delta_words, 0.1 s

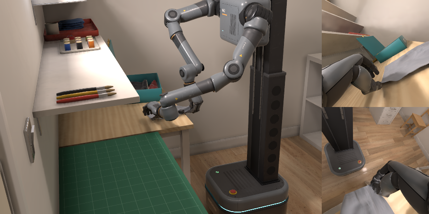R 129 780 1857, -31 90 31, 66 44 -61, 0, tips 15 46 121, 24 54 125, 6 56 124, -13 49 121. L -91 766 1763, -34 79 52, 44 62 -65, 21, tips 17 -28 124, 25 -65 125, 6 -66 125, -14 -66 121. Base. Camera 1581, -2 38 93, 100 6 0

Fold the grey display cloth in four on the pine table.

R right 0t505516493i499485494m500493497r500500500 L right 6 up 12 near 8 tipaway 0 open 3t500502500i500498500m500500500r500498500
